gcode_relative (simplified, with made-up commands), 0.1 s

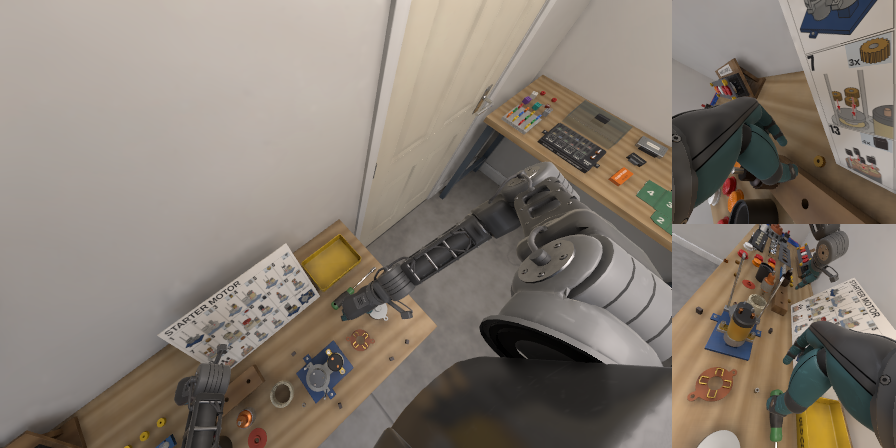R 220 -160 173, 0 0 -100, 46 89 0, 36, tips 15 12 125, 15 81 126, 6 44 74, -10 40 66. L 426 305 100, -19 16 -97, -68 -73 1, 18, tips 15 -24 125, 15 -70 125, 7 -44 74, -10 -40 66. Base. Camera 201 -46 1026, 28 -32 -90, -75 -66 0

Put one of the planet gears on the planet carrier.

T1 G91 G1 X0.0 Y0.0 Z0.0 A0.0 B0.0 C0.0 S35.2
T2 G91 G1 X1.5 Y-0.1 Z-7.7 A0.4 B0.2 C0.1 S18.0
